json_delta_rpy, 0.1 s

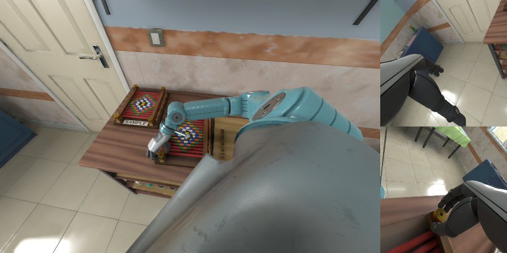R 367 -193 876, 0 -1 -100, 34 94 -1, 34, tips 15 22 124, 24 71 125, 6 71 125. L 367 336 1105, 0 0 -100, -100 0 0, 96, tips 15 12 123, 21 -106 124, 4 -106 125. Base. Head -52 51. Camera 96 -59 1416, 39 -49 -78, -78 -62 0

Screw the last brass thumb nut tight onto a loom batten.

{"right": {"position": {"x": 0.5, "y": -0.1, "z": 0.2}, "rotation": {"roll": 0.3, "pitch": 0.3, "yaw": 11.5}}}
